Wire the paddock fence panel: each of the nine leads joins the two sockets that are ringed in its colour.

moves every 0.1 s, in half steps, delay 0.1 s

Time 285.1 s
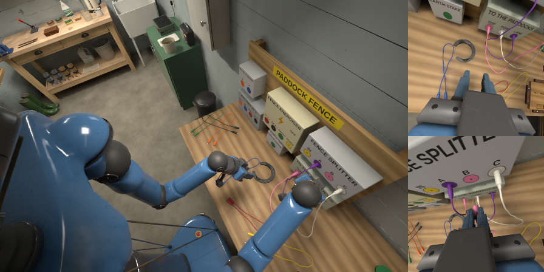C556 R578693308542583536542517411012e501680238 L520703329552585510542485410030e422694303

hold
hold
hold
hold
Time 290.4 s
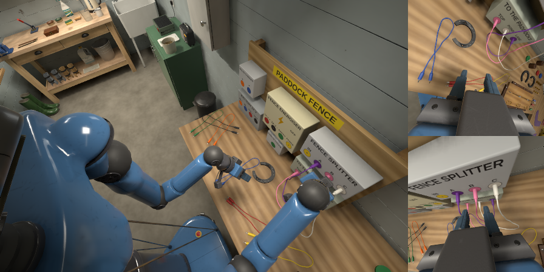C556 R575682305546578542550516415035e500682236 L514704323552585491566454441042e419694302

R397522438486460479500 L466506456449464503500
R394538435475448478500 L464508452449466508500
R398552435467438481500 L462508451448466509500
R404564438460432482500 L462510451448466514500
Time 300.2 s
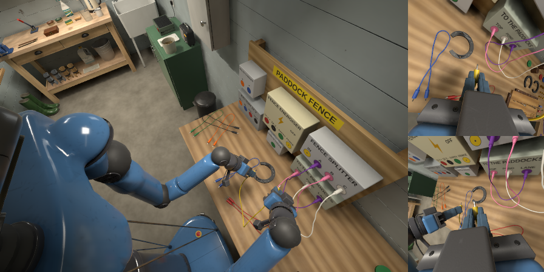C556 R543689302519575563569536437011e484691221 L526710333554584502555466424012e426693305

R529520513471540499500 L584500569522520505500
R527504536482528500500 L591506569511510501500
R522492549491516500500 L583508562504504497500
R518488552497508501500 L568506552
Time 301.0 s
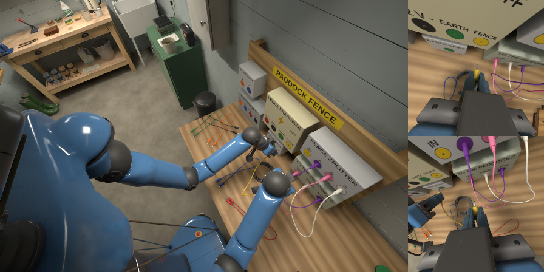C556 R553693314534588532541517410011e492683240 L555712357552585508541483410012e455685319

L498498499498500499500
L498500499
hold
hold
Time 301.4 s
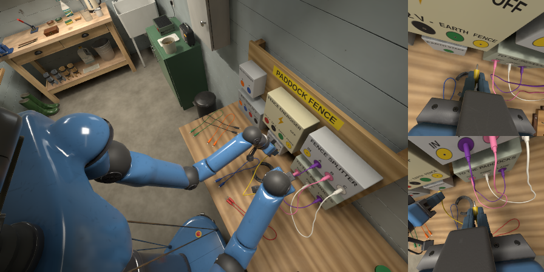C556 R553693315534588533541517411011e493683240 L556712357553585508541483411012e455685319

hold
hold
hold
L518498509
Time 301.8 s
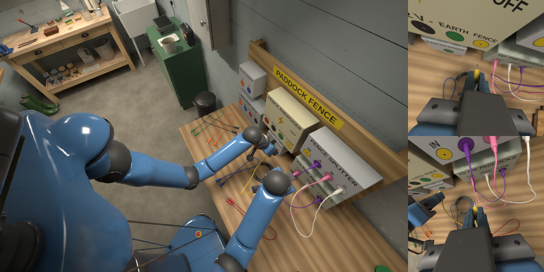C556 R553693315534588533541517411011e493683240 L556712357553585508541482411012e455685319

L538498517500498500500
L544500520
R502500501 L540500518
L530498515
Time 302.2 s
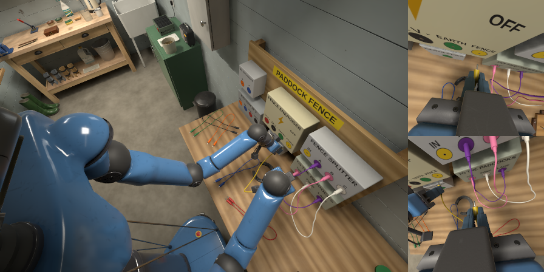C556 R553693315534588533541517411011e493683240 L562712360553585508542482411012e461682322

L521498511
L518498509
L519496507501500498500
L521496511
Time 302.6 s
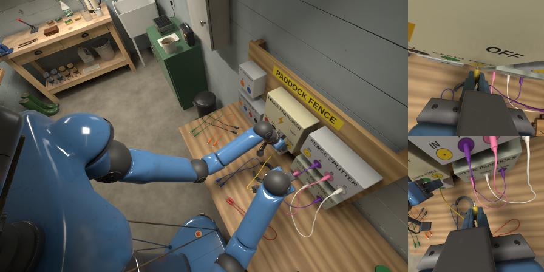C556 R553693315534588533541517411011e493683240 L567712363552585508542482411012e466678324

L524496510503500495500
L528494512
L533494515504498493500
L529496513
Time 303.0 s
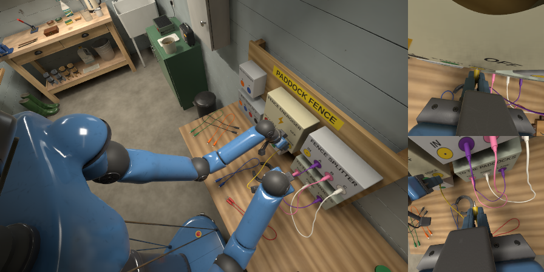C556 R552692314535588533541517411011e493683240 L570712364552585508542483411012e468676325

L523496512
L514498507503500495500
L507498504502500496500
L506500501
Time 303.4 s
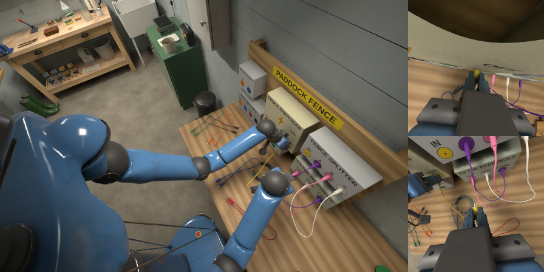C556 R553693314535588533541517411011e493683240 L570712364552585508542483411012e469676326

hold
hold
hold
hold
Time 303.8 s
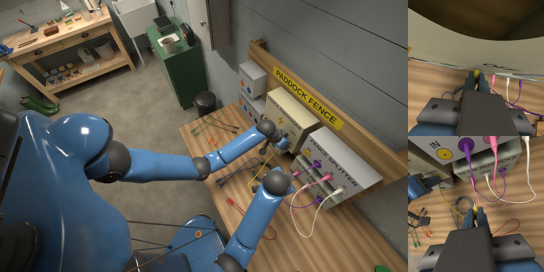C556 R553693315534588533541517411011e493683240 L570712364552585508542483411012e469676325

L502502501500500500500
hold
hold
hold
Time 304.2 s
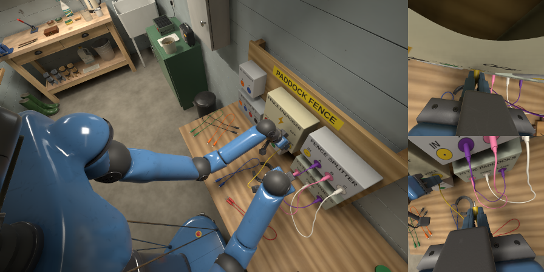C556 R553693315534588533541517411011e493683240 L570712364552585508542483411012e468676325

L500500500
hold
hold
hold
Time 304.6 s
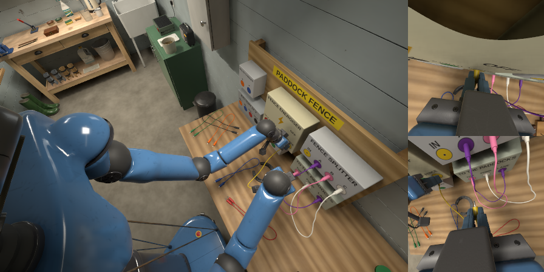C556 R553693315534588533541517411011e493683240 L570712364552585508542483411012e468677325

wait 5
L500500500500500500519
hold
hold
hold
hold
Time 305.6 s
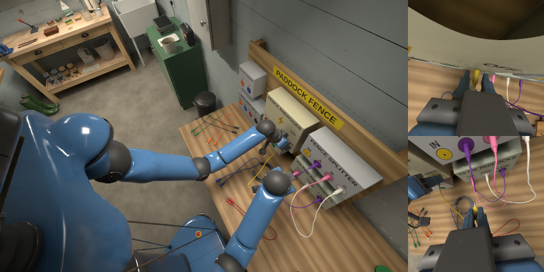C556 R553693315534588533541517411011e493683240 L570712364552585508542483411031e468677325

L498498499
L496492498
L492482498501500498500
L479468496502500496500
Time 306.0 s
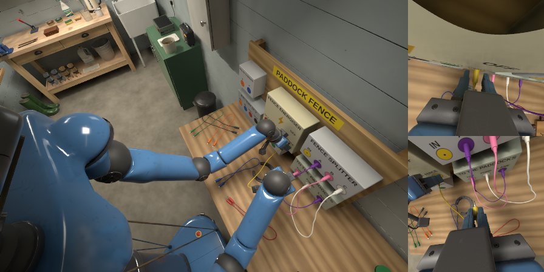C556 R554693315534588533541517411011e493683240 L570711364553585508542483411031e468677325

L458454490502500496500
R501498503 L438450482504500493500
R504498511502498501500 L421456474506500488500
R508498524503498499500 L406468468506498488500
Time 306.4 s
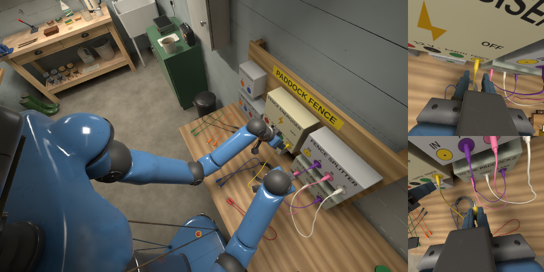C556 R554693315534588533541517411011e493682241 L559701361557582511541483410031e461681323

R515498537 L390476469506498488500
R521498547 L377484473506498492500
R528498555 L368494482504498500500
R531500558 L367508493500498509500
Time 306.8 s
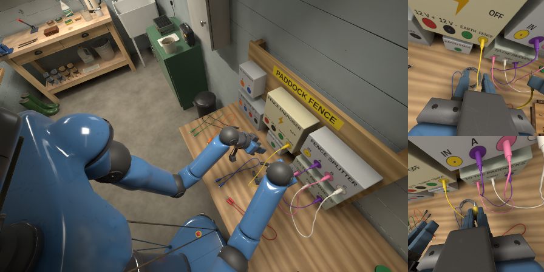C556 R558693324534588534542518411011e496679245 L534696355562577516541485410031e440691313

R531500554499498502500 L373526503495500518500
R528500541 L394536509492500521500
R523500525499500502500 L430534509490502520500
R515502514 L461526507493502514500
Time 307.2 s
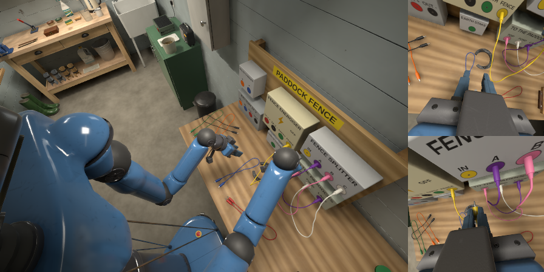C556 R564693335533588533543518411011e501671254 L510702355553584513543486411031e425693306

L485512503498502508500
hold
L498500499499500502500
L498500499
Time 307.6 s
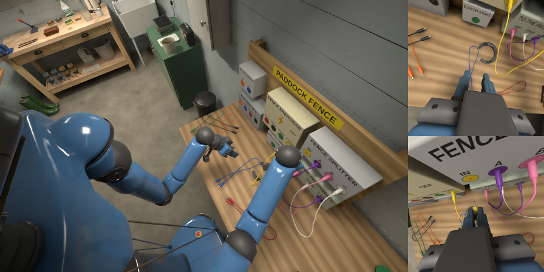C556 R566693336533589533542518411011e503670255 L507704356549587510543486411031e425694306

hold
R504498502
R522498509500502500500
R541498516
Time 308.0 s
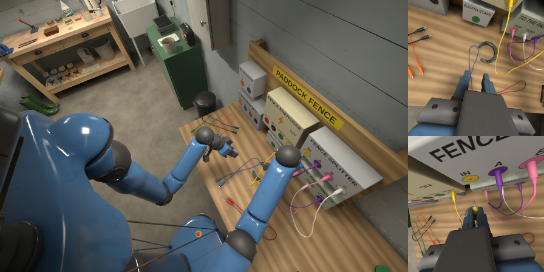C556 R567693337533588533542518411011e504668256 L506704356549587510543486411031e425693306

R543498517
R538498517
R529498513
R522498509
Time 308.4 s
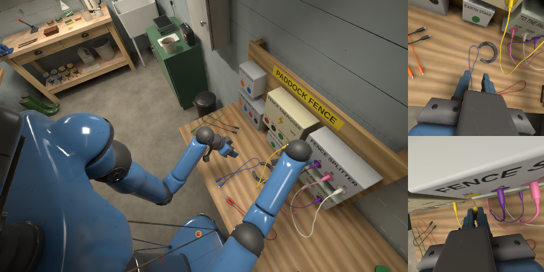C556 R575693340533589533541518411011e508663259 L507704356549587510543486411031e425693306

R516500508
R514498507
R516500504499502497500
R518500505
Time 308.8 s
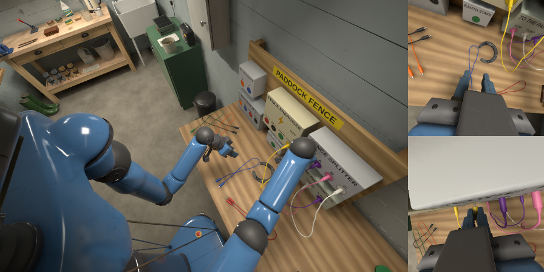C556 R578693342533589533542518411011e511659261 L506704356549587510543486411031e425693306

R520498506502502496500
R523498507
R528498507
R528498507503502495500
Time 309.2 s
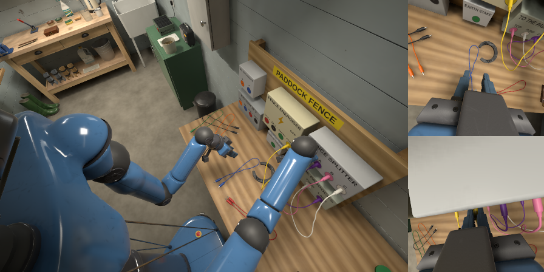C556 R580693343533589532541517411011e512657262 L506704356549587510543486411031e425694306

R526498506
R524498506503502495500
R514498503502502496500
R506500501501502498500
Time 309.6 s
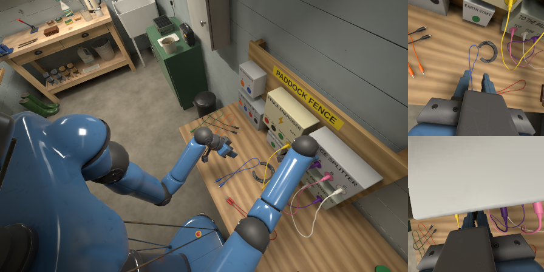C556 R581693343533589532542517411011e513656263 L505704356549587510543486411031e425694306

R504500500
hold
hold
R500500500500500500500
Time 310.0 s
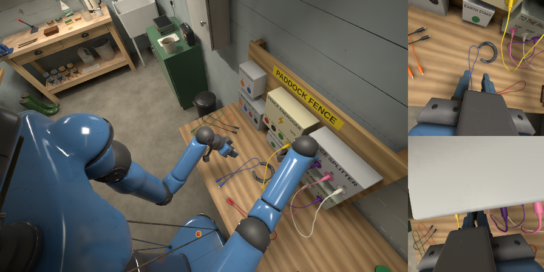C556 R581693343533589533541517411011e512657262 L506704356549587510543486411031e425693306

hold
hold
hold
R500500500500500500519
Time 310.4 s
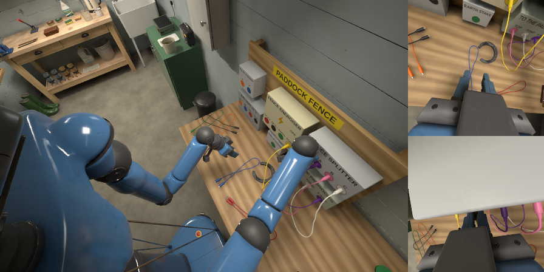C556 R581693343533589532541517411011e512657262 L507704356549587510543486411031e425693306

hold
hold
hold
hold
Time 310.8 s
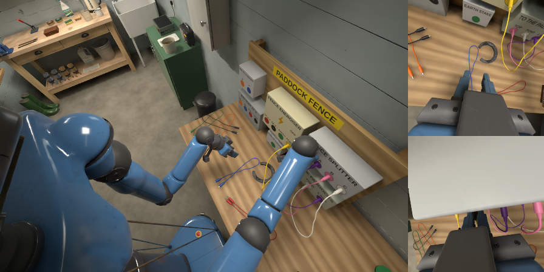C556 R580693343533589532541517411025e512657262 L506704356549587510543486411031e425693306

hold
R498498499
R496488494501500498500 L498498499506508501500
R492474489 L499500497513520505500
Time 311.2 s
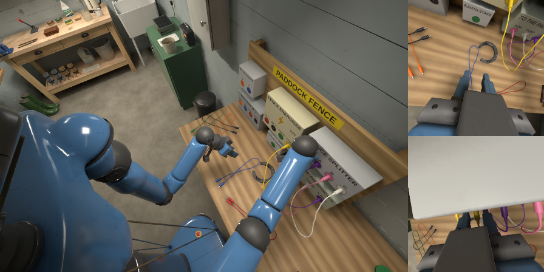C556 R580693343533589532541517411030e512657262 L506704356549587510542487410031e425693306

R478460482503500499500 L501500494521534508500
R464450475506500496512 L502500492529546510504
R455456470510500494500 L500500487534556513500
R445470467515500492500 L501500480536562514500
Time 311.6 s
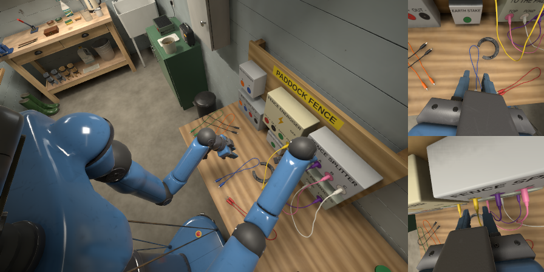C556 R575684338535586536542519411030e509662260 L507704355546588512515506401031e425693306

R433484464523502494500 L503500477535564515500
R425494457530506498500 L504502475533564515500
R417506447536514509500 L505502473533566515500
R410516439541522521500 L504502471532566516500
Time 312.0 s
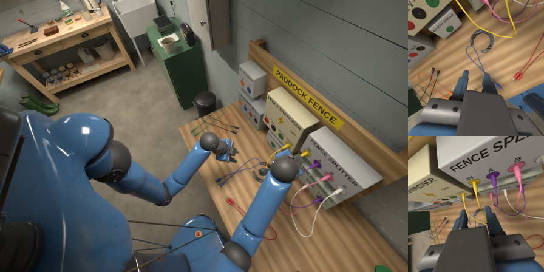C556 R560681329539577550540535415042e499676248 L507705350542590514466530411035e425694305

R410530434544530536500 L505502469532566516500
R415540434544536550500 L505504469530568515500
R424546437542540559500 L505506469529568517500
R433552441538542566500 L504506471529568517500
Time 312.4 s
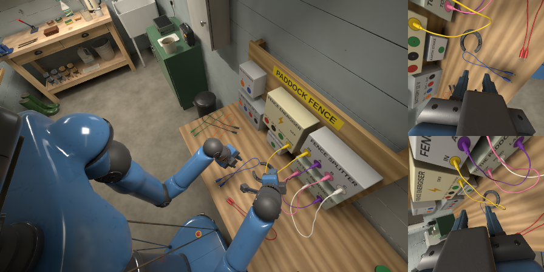C556 R541687315532569565504568426042e483690227 L508705343538591515424540448035e425694305

R444554447533542568500 L504506471528568516500
R450554452527542570500 L504506471528566516500
R458552459525544571500 L505508473527568518500
R465550462523544570500 L504508475527568518500
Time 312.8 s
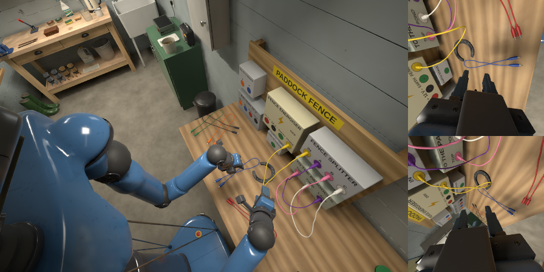C556 R529699304519566573446569452042e470694209 L509707336534593516406534501035e425694304

R473546469520544571500 L505508478527566518500
R479540476520544571500 L503510481526566520500
R485534481517542567500 L503510486524564519500
R491528487517540563500 L501510489522558518500
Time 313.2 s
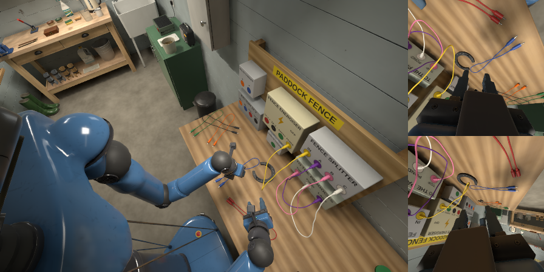C556 R524709297510561578407533486042e461693200 L510709332529594519416515553035e426693304

R495518493514532548500 L501508494517544515500
R497510496508520533500 L499504497510530512500
R498504499504510518500 L499502497505516507500
hold
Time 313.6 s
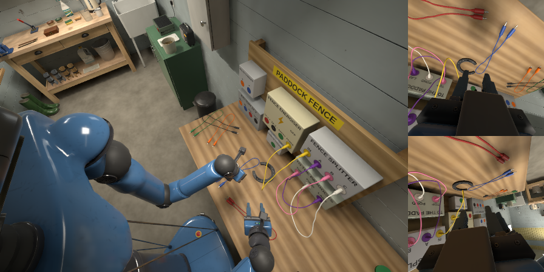C556 R523712296507557582400501507042e458693198 L510710331525595521435500576035e427693304

hold
hold
B500501500
B499504500
B498509500
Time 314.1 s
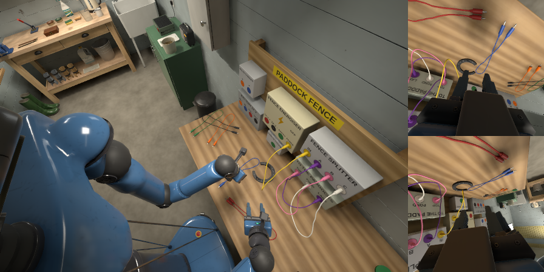C556 R523712296507557582400500508042e457693198 L510711331524595522436499577035e427693304

B497514499
B495519499
B494524500
B492528500
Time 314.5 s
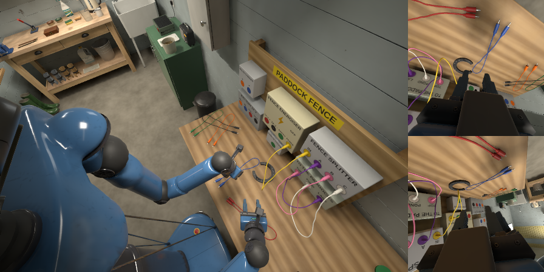C556 R519712301507557582400500508042e454693202 L506711336524595522436499577035e424693308

B491532499
B491535499
B490539499
B489542499
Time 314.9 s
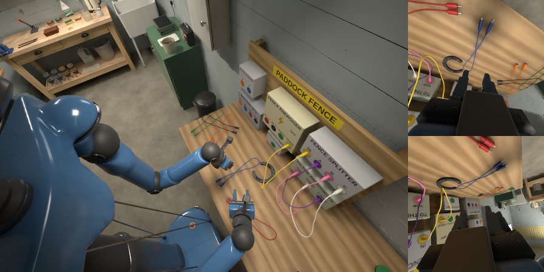C556 R509712312507557582400501508042e445693213 L496711347525595521436499577035e414693319

B488545499
B488547499
B487549499
B486551499
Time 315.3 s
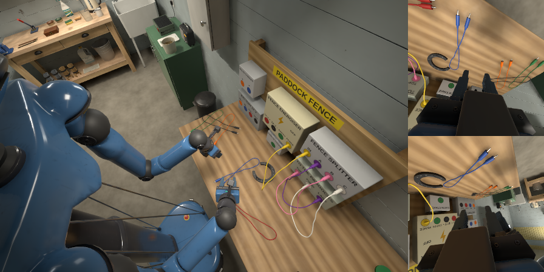C556 R495712328507557582400501509042e432693229 L483711363525595521436499577035e402693335

B486552499
B486552499
B486552499
B487552499
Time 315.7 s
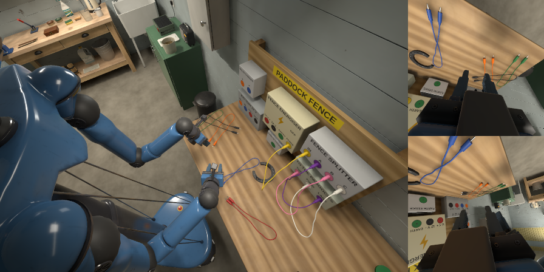C556 R480712346508557582400501509042e416693246 L468711381525595521436499577035e386693353

B487551499
B487549499
B487547499
B488546499
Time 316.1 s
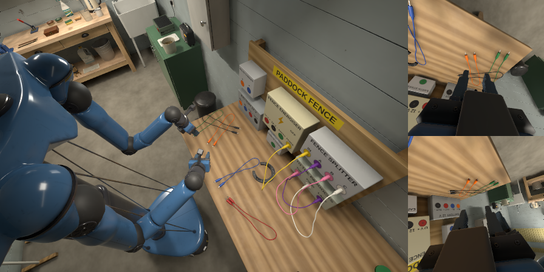C556 R466712363508557582400501509042e401693264 L454711398525595521437500577035e372693370

B489543499
B490539500
B490536500
B491532499
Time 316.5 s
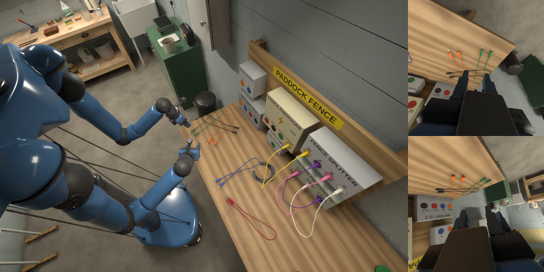C556 R453712378508557582400501509042e389693279 L441711413525595521437500577035e359693386

B493529499
B494524500
B495519500
B496514499
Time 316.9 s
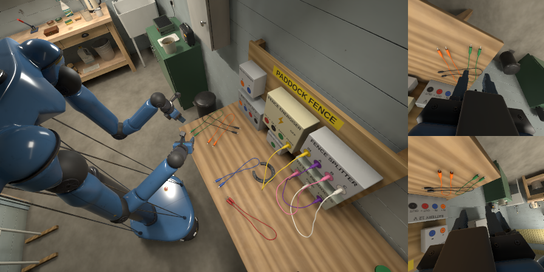C556 R446712387508557582400501509042e380693289 L434711422525595521437500578035e351693396

B497510499
B498505500
hold
hold
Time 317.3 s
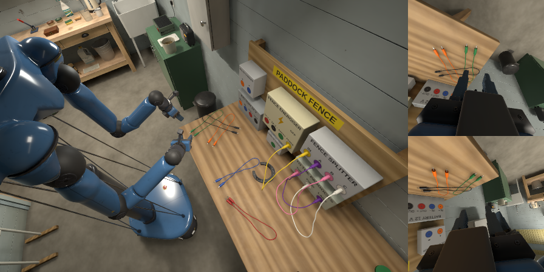C556 R443712390508557582400501510042e377693293 L431711425525595521437500578035e348693400

hold
hold
hold
L499502502
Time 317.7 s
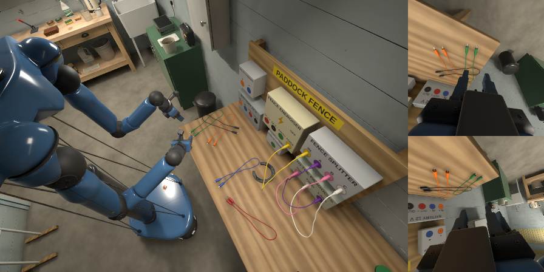C556 R444712389508557582400500510042e377693293 L432711424525595521437499578035e348693399

L504514505495500504500
L511530505490502511500
L520552510483502516500
L526570515479502523500
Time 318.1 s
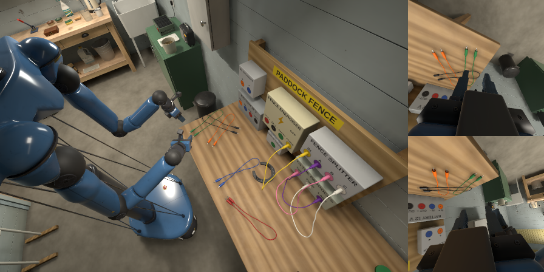C556 R443712390508557582400501510042e377693293 L433715425520597516438500578035e350693400

L527578518477502527500
L523576516479500528500
L518568514480498526500
L513560509480500526500
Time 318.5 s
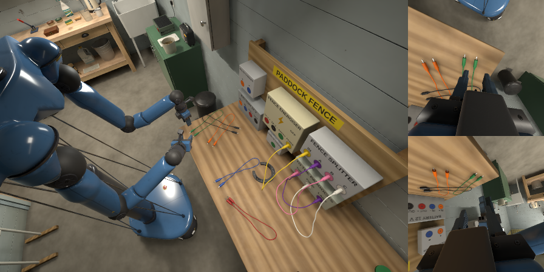C556 R444712390508557582400501510042e377693293 L439732429500600499438500578035e362691405

L510552507480500526500
L506542505484500523500
L504530502487500516500
L502516501492498512500
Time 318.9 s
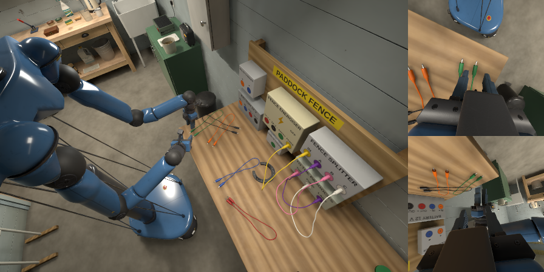C556 R444712390508557582400501510042e377693293 L441744430481597484438500578035e377685412

L499506502
hold
L498500499
hold
